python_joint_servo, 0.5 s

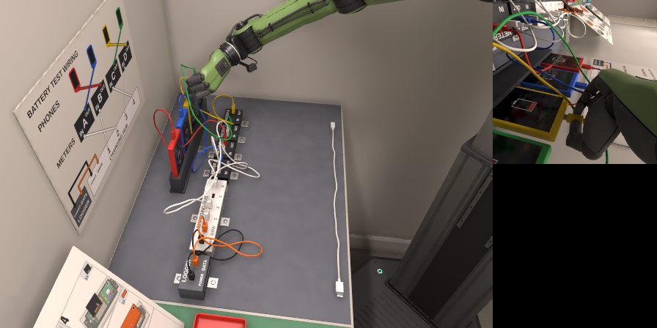R joints -21 63 47 44 -6, 375 -685 170, 68 -55 -49, 65 76 6, 1, tips 16 35 106, 18 58 109, 7 45 63, -10 43 55. Torso joints 866. Base. Camera 789 108 824, -42 -54 -73, -79 61 0
arm.servo_j([-0.369, 1.095, 0.818, 0.769, -0.112])
arm.gripper.move(0.001)
arm.move_thumb(0.016, 0.035, 0.106)
arm.move_index(0.018, 0.058, 0.109)
arm.move_middle(0.007, 0.045, 0.063)
arm.move_ring(-0.010, 0.043, 0.055)
torso.move(0.866)
base.move(0.000, 0.000, 0.000)

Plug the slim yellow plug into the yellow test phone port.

arm.servo_j([-0.358, 1.084, 0.804, 0.779, -0.127])
arm.gripper.move(0.000)
arm.move_thumb(0.019, 0.051, 0.098)
arm.move_index(0.022, 0.042, 0.099)
arm.move_ring(-0.010, 0.043, 0.056)
